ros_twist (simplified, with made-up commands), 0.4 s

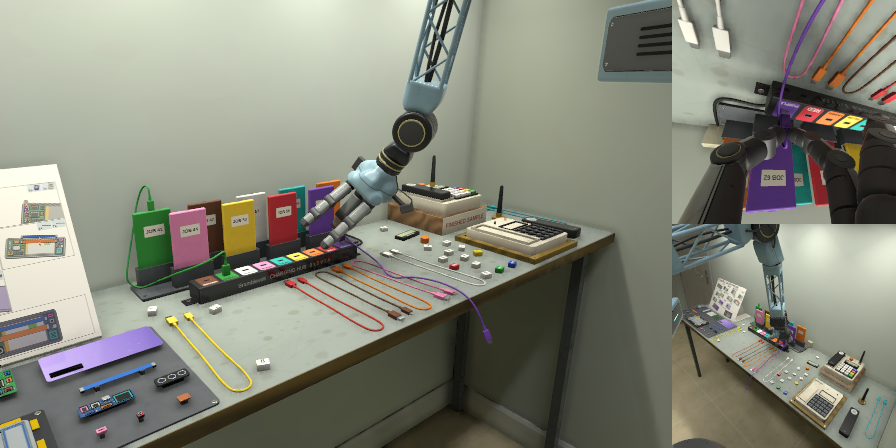R 678 475 901, 31 49 -81, -79 61 6, 1, tips 0 -10 176, 30 112 167, 0 14 179, -30 126 155. Base. Camera -398 589 1231, 95 -9 -29, -9 -100 0

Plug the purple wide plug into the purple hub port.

twist: {linear: {x: 0.001, y: -0.001, z: -0.007}, angular: {x: 0.01, y: 0.00, z: -0.01}}
gripper: {position: 0.001}
thumb: {thumb_x: 0.000, thumb_y: -0.015, thumb_z: -0.004}
index: {index_x: 0.000, index_y: 0.000, index_z: 0.000}
middle: {middle_x: 0.000, middle_y: 0.000, middle_z: 0.000}
ring: {ring_x: 0.000, ring_y: 0.000, ring_z: 0.000}
cmd_vel: {linear: {x: 0.000, y: 0.000}, angular: {z: 0.000}}
